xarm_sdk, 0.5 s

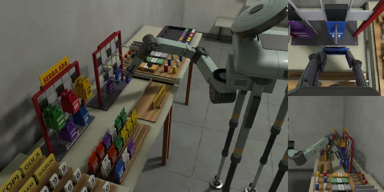R 762 -157 905, 49 -6 -87, -12 -99 0, 51. Base. Camera 369 1159 1729, 18 -79 -59, -97 -23 0
arm.set_servo_cartesian([761.7, -157.4, 905.1, -179.8, -29.8, -7.0])
arm.set_gripper_position(358)
base.move(0.0, 0.0, 0.0)

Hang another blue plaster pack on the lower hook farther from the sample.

arm.set_servo_cartesian([774.0, -158.7, 895.6, -179.9, -27.3, -7.1])
arm.set_gripper_position(345)
